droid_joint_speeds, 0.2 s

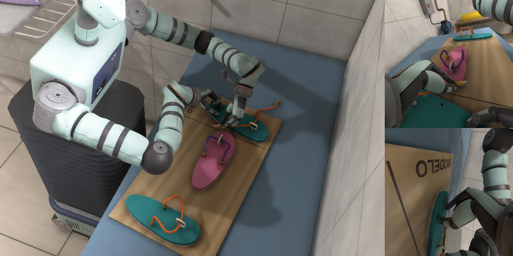R joints 90 22 -83 110 36 -75 39, 477 142 831, 77 -1 -64, 2 100 0, 13, tips 12 20 104, 13 55 105, 6 36 61. L joints 61 40 -31 91 121 -92 25, 516 63 853, -45 -28 -85, -52 85 0, 0, tips 12 -32 105, 13 -46 106, 6 -37 54. Torso joints 153. Base. Camera 683 -774 1874, -20 60 -78, 94 35 3

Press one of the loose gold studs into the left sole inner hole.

[0.00, 0.00, 0.00, 0.00, 0.00, 0.00, 0.00, 0.82, 0.000, 0.000, 0.000, 0.000, 0.000, 0.000, 0.000, 0.000, 0.000, -0.01, 0.00, 0.01, -0.01, 0.04, -0.01, -0.02, 1.00, 0.000, 0.000, 0.000, 0.000, 0.000, 0.000, 0.000, 0.000, 0.006, 0.000, 0.000, 0.000, 0.00]
